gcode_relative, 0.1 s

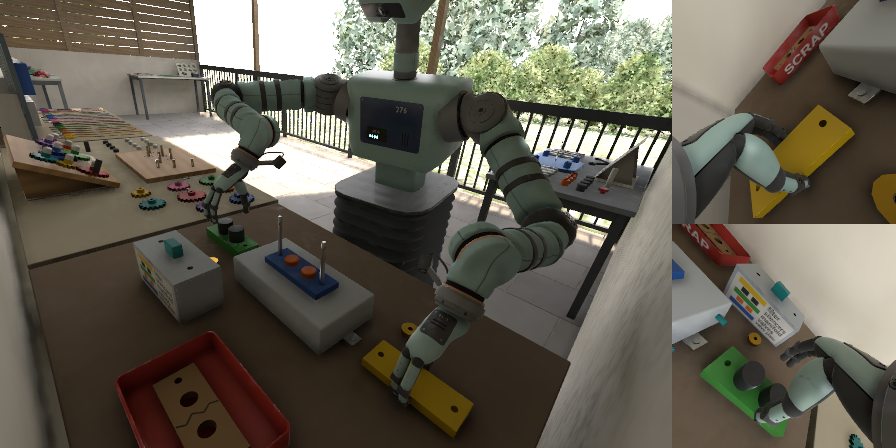R 534 -170 862, 0 0 -100, 99 -16 0, 68, tips 12 -1 104, 20 80 105, 6 80 105. L 617 339 794, 1 0 -100, -99 13 -1, 49, tips 13 -8 105, 20 -69 105, 5 -70 105. Base. Camera 947 408 1185, -74 -50 -44, -59 81 7

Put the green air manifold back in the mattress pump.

T1 G91 G1 X0.7 Y0.3 Z-12.3 A-0.2 B-0.2 C0.3 S68.5
T2 G91 G1 X0.0 Y0.0 Z0.0 A0.0 B0.0 C0.0 S33.9
